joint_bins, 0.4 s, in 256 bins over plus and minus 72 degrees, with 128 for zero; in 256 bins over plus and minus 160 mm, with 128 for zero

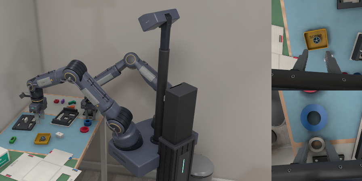R joints -26 69 16 72 -38 58 -72, 484 116 14, 0 1 -100, 76 65 0, 38. L joints 24 26 -3 81 -18 64 15, 463 461 144, 0 0 -100, 58 -82 0, 40. Torso joints 489. Base. Camera -995 1023 1089, 67 -59 -45, -65 -76 3

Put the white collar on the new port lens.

128 125 129 128 129 131 127 70 128 128 128 128 128 128 128 93 128 128 128 128
